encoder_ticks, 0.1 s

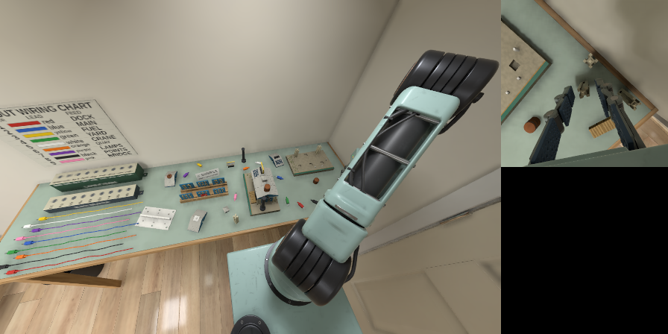R joints 53 47 -3 98 14 26 -34, 363 -452 61, 15 -10 -98, -55 -84 0, 40. Torso joints 411. Base. Head -11 52. Camera -6 120 740, 60 -12 -79, -20 -98 0
2656,2587,2016,3162,2203,2343,1663,40,411,0,0,2048,1918,2639

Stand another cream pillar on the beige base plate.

2656,2587,2016,3162,2203,2342,1663,0,411,0,0,2048,1918,2639
